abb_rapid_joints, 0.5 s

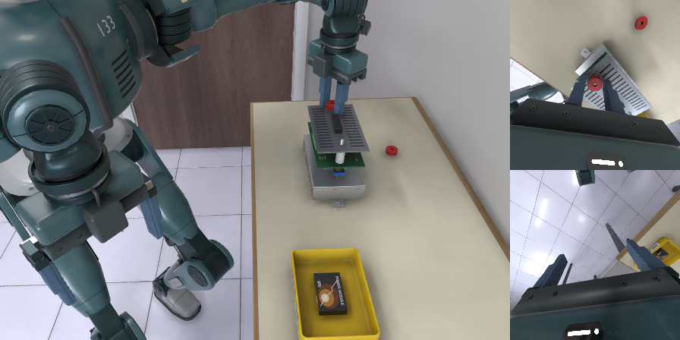R joints 108 42 -90 114 -73 95 -108, 391 -144 946, 0 0 -100, 0 100 0, 110. L joints 83 84 -72 120 95 -100 -67, 354 375 891, 1 0 -100, 97 -24 1, 32. Torso joints 269. Base. Camera 710 -232 1325, -52 54 -66, 74 67 -3
T_ROB_R: MoveAbsJ [108.3,42.3,-90.5,113.6,-72.8,95.1,-107.9], vmax, fine, tool0;
T_ROB_R: g_MoveTo 110.0;
T_ROB_L: MoveAbsJ [82.9,83.5,-71.6,119.8,94.8,-100.0,-67.2], vmax, fine, tool0;
T_ROB_L: g_MoveTo 31.6;
Set_torso [269.1];
Set_base [0.0,0.0,0.0];

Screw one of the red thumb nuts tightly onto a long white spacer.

T_ROB_R: MoveAbsJ [107.9,42.4,-90.8,113.9,-73.3,94.7,-107.8], vmax, fine, tool0;
T_ROB_L: MoveAbsJ [80.8,83.8,-70.3,120.1,94.3,-99.2,-6.6], vmax, fine, tool0;
Set_torso [273.5];
